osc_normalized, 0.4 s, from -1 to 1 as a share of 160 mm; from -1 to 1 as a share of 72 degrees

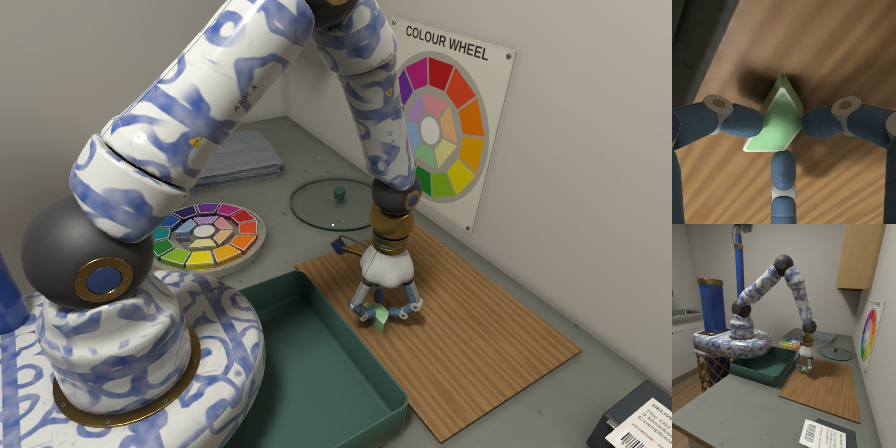R 464 31 31, 0 0 -100, 100 5 0, 29, tips 0 -24 132, 19 11 132, -19 11 132. Base. Camera 71 -413 614, 45 69 -56, 85 -53 3

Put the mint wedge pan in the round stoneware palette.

[0.000, 0.000, 0.162, 0.000, 0.000, 0.000, 0.80, 0.000, 0.018, -0.006, -0.007, -0.006, -0.007, 0.006, -0.003, 0.001, 0.000, 0.000, 0.000]
